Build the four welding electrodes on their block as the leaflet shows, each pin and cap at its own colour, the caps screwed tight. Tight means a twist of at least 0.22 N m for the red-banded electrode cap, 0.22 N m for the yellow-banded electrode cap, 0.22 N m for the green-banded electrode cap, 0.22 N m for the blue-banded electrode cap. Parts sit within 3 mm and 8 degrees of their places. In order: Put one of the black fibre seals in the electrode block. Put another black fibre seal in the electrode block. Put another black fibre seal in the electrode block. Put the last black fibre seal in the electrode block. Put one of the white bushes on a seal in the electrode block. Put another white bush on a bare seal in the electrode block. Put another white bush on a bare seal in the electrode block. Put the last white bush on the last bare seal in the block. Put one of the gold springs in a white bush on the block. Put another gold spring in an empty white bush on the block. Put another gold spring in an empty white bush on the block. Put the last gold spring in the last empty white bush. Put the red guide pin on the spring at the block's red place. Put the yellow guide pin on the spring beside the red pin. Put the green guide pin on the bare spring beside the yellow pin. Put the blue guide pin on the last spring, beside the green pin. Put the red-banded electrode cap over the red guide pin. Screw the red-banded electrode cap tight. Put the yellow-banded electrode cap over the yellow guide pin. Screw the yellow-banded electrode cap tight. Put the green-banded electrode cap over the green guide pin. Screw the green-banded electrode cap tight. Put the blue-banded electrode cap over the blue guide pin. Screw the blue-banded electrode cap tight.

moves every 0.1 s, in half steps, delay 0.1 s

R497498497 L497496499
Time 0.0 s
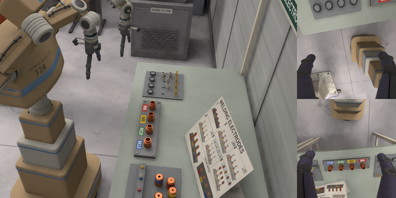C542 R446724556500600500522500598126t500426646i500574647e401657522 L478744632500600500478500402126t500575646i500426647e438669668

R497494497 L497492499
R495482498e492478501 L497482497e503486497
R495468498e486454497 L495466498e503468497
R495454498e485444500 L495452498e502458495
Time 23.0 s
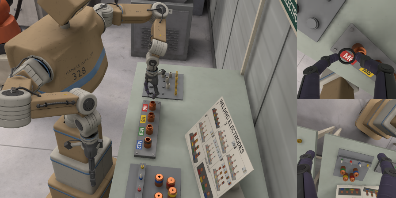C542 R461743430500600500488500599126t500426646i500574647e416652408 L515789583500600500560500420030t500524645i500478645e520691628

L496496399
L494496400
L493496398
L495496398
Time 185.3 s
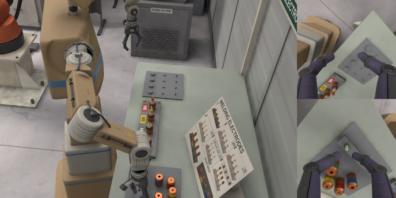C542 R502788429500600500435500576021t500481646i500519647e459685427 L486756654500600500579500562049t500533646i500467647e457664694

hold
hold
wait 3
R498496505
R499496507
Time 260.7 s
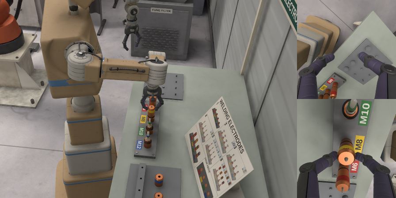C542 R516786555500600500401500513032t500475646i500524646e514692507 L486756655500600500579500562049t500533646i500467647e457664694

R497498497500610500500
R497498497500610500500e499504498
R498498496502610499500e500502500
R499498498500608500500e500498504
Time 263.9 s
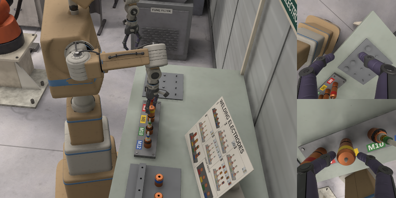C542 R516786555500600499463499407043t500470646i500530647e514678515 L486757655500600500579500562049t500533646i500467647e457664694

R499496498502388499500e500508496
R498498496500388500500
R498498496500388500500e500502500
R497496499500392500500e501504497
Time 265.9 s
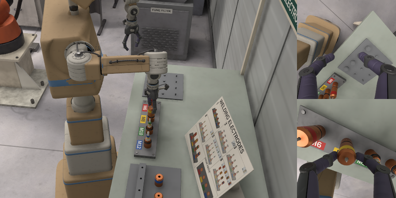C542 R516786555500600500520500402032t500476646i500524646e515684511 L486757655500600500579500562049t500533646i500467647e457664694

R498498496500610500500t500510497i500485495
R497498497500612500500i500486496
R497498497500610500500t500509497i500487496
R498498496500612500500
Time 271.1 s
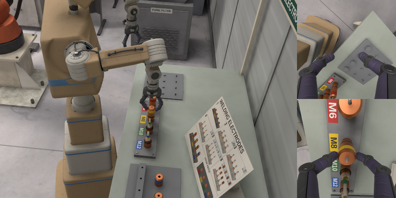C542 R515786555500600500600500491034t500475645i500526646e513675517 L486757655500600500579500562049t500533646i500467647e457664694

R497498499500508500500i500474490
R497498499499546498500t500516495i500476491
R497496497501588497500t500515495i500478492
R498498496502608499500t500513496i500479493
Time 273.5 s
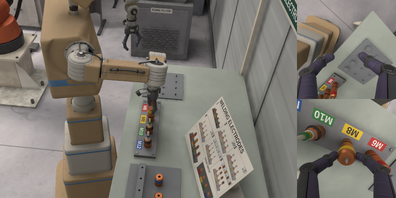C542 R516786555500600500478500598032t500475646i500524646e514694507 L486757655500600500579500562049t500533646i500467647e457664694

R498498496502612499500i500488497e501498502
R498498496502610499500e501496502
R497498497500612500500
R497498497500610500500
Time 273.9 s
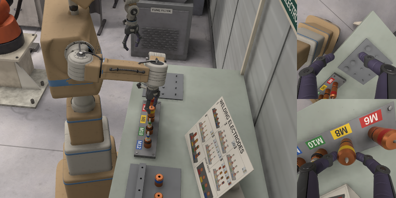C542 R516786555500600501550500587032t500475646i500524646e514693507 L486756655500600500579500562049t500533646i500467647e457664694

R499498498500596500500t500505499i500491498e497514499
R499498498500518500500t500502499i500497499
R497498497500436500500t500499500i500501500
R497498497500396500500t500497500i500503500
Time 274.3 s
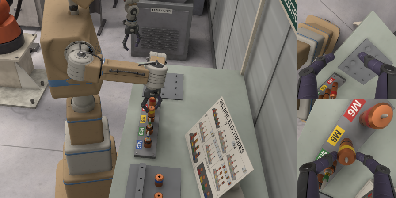C542 R516786555500600500588500548033t500475646i500525647e514695506 L486757655500600500579500562049t500533646i500467647e457664694

R498498496500388500500t500495500i500504500e503474507
R499498498500390500500t500496500i500503500
R497496499500390500500
R497496499500388500500
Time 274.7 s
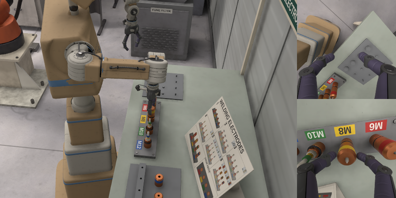C542 R516787555500600500515500599042t500470646i500529647e515691508 L486757655500600500579500562049t500533646i500467647e457664694

R498498496500390500500i500501500e500476511
R498498496501388502500
R498496496501388502500
R497498499500390500500e497476519
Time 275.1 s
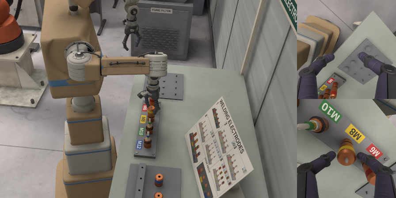C542 R516787555499600500437500578043t500470646i500530647e515686510 L486757655500600500579500562049t500533646i500467647e457664694

R497498497500390500500
R498496496500390500500
R498498496500390500500
R497498499500390500500e498488512
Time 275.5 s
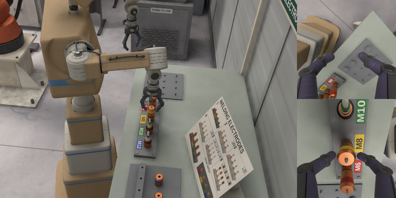C542 R516786555500600500400500506044t500470646i500530647e514681513 L486757655500600500579500562049t500533646i500467647e457664694

R497496499502388499500e500500500
R498496496500390500500e503502497
R498498496500388500500e501500502
R499498498500390500500e501502502
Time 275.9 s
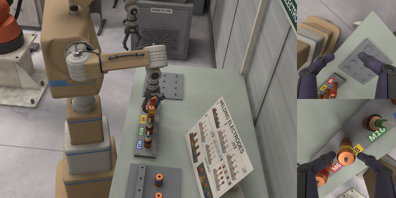C542 R516786555500600499430499429044t500470646i500530647e514679514 L486756655500600500579500562049t500533646i500467647e457664694

R499498498500392500500
R498498496500390500500e500504500
R497498497500390500500
R497498497502390499500e501500497
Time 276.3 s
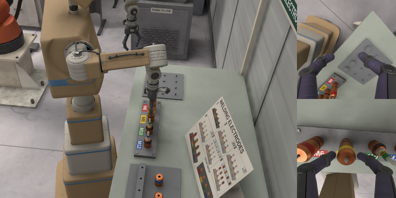C542 R516787555500600499504499400044t500470646i500530647e514679515 L486757655500600500579500562049t500533646i500467647e457664694

R499496498502388499500e500506496
R498498496500390500500
R497498497500388500500t500505500i500495500
R497496499500388500500
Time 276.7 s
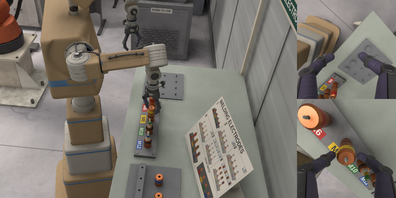C542 R516787555500600500577500436043t500470646i500530647e514679515 L486757655500600500579500562049t500533646i500467647e457664694

R499498498500398500500t500505500i500495500
R499498498500434500500t500503499i500495499
Rt500509497i500486496
Rt500515495i500478492
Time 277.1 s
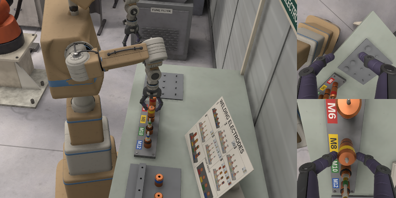C542 R516787555500600500599500490036t500474646i500526647e513675518 L486757655500600500579500562049t500533646i500467647e457664694

R498496496500500500500
hold
R498496496500508500500t500513496i500481494
R498496496500548500500t500512496i500482494
R498496496500588500500t500512497
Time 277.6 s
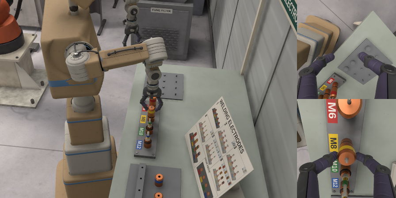C542 R516787555500600500599500489032t500476645i500524646e513675518 L486757655500600500579500562049t500533646i500467647e457664694

R497496497502608499500t500511497i500483495
R497496497502610499500
R497498497500608500500i500484495
R497498497500612500500t500510497i500485495
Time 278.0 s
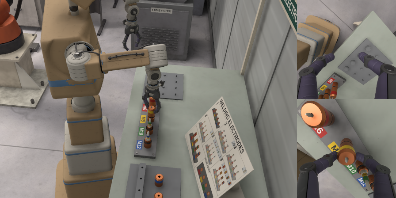C542 R516787555500600500574500433032t500476646i500524646e514679514 L486757655500600500579500562049t500533646i500467647e457664694

R497496499500610500500t500509497i500487496
R497496497500612500500t500508498i500488497
R497498497500612500500
R497498497500610500500
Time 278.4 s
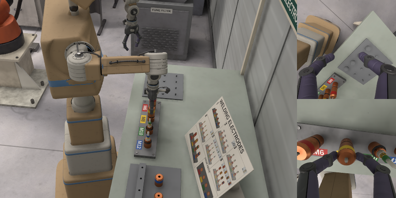C542 R516787555500600500499500400032t500475646i500524646e515685511 L486757655500600500579500562049t500533646i500467647e457664694

R499498498500614500500i500489497
R499498498500610500500t500508498i500490497
R497498497500612500500t500507498
R497498497500610500500i500491497
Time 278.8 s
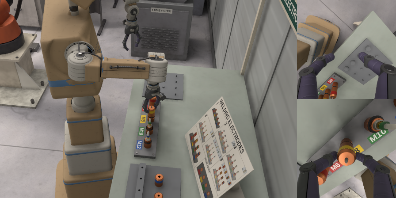C542 R516787555500600500419500442033t500475646i500524647e515691508 L486756655500600500579500562049t500533646i500467647e457664694

R499498498500612500500t500506498e498508501
R498498496500612500500e499502503
R497496497500612500500t500508498i500490497e500498504
R497496497500612500500t500509497i500487496e500500500
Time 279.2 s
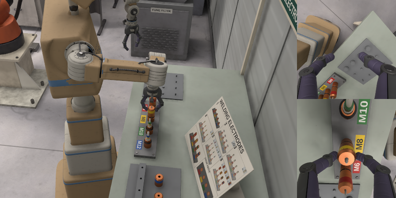C542 R516787555500600500402500520033t500475646i500525646e514694507 L486756655500600500579500562049t500533646i500467647e457664694

R499498498500612500500t500511497i500485496e500496500
R497498497500612500500
R497496497500610500500e500500500
R497496499500610500500e500496500
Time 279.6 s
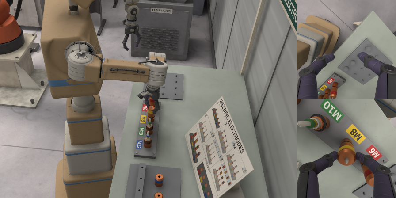C542 R516787555500600500450500587032t500475646i500524646e514694507 L486756655500600500579500562049t500533646i500467647e457664694

R497498499500608500500e500498504
R497498499502610499500t500508497i500487496e500500500
R497496497502612499500t500508498i500489497e500500496
R498498496500612500500t500507498e499502498
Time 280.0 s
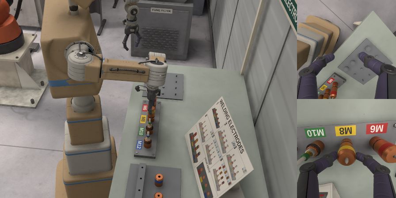C542 R516787555500600500530500595032t500475646i500524647e514693507 L486756655500600500579500562049t500533646i500467647e457664694

R499498498500610500500t500508498
R497496499500594500500t500506499i500491498
R497498497500520500500t500502499i500497499
R498498496500434500500t500499500i500501500e502484506
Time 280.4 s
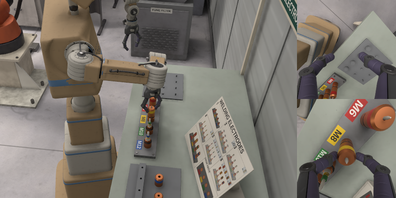C542 R516787555500600500585500552033t500475646i500524647e514696506 L486757655500600500579500562049t500533646i500467647e457664694

R498496496500396500500t500497500i500503500
R497496499500390500500t500495500i500505500
R497498499500388500500
R497498497500390500500e501474508
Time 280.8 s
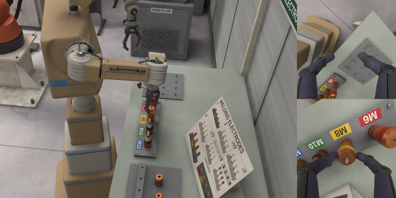C542 R516787555500600500545500589039t500472646i500527647e514692508 L486757655500600500579500562049t500533646i500467647e457664694

R498498496500390500500
R499496498501392502500
R499496498501390502500e500474515
R498498496500390500500
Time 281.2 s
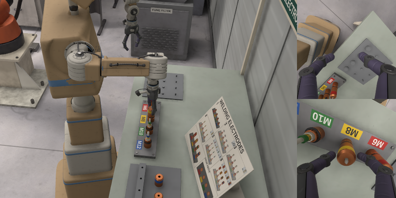C542 R516787555500600500464500593044t500470646i500530647e515687510 L486757655500600500579500562049t500533646i500467647e457664694

R497498497500390500500
R497496499500388500500
R497496499500390500500
R498498496500388500500
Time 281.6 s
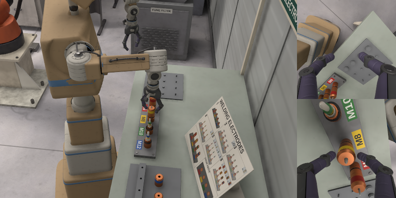C542 R515787555499600500411500546044t500470646i500530647e514682513 L486757655500600500579500562049t500533646i500467647e457664694

R498498496500390500500e501490506
R499496498500390500500e501500502
R498498496500390500500e502504499
R498498496500390500500
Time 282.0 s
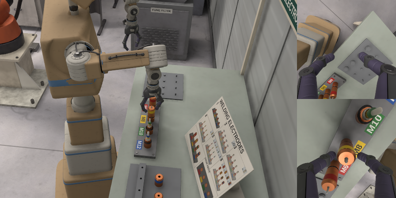C542 R516787555500600499407500464044t500470646i500530647e514679515 L486757655500600500579500562049t500533646i500467647e457664694

R499498498500390500500e501500502
R497498499500390500500e500506500
R497498497500388500500e501506497
R498496496500390500500e503502497
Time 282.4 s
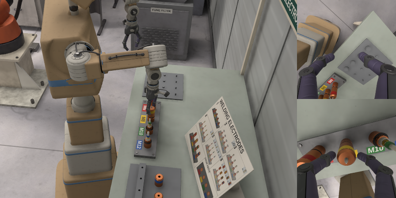C542 R516787555500600499473499404044t500470646i500530647e514680515 L486757655500600500579500562049t500533646i500467647e457664694

R498498496501390502500
R499498498501390502500e502500499
R497498499500390500500e502502499
R497498497500390500500t500505500i500495500e502502499
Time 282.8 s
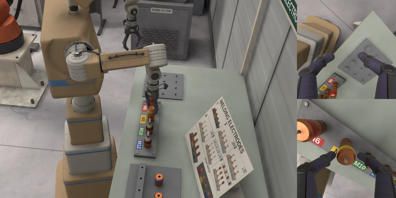C542 R516787555500600500554500416044t500470646i500530647e514679515 L486757655500600500579500562049t500533646i500467647e457664694

R498496496500388500500
R498498496500396500500i500495500
R497498499502436499500t500503500i500495499
R497496499502478499500t500510497i500485495
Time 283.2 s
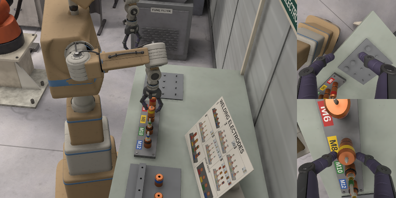C542 R516787555500600500598500481036t500474646i500526647e513677516 L486757655500600500579500562049t500533646i500467647e457664694

Rt500516494i500476491
R498498496i500476491
R498498496500508500500t500516494i500474490
R499496498500546500500t500522492i500467486
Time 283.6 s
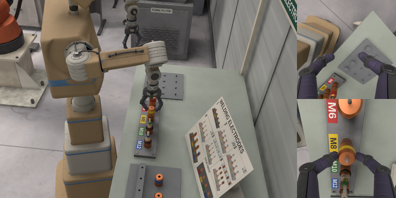C542 R516787555501600500600499491032t500476645i500525646e513677516 L486757655500600500579500562049t500533646i500467647e457664694

R499496498500586500500t500523491i500465484
R498496496500604500500t500524490
R497496497500610500500
R497496499500610500500t500523491i500466485
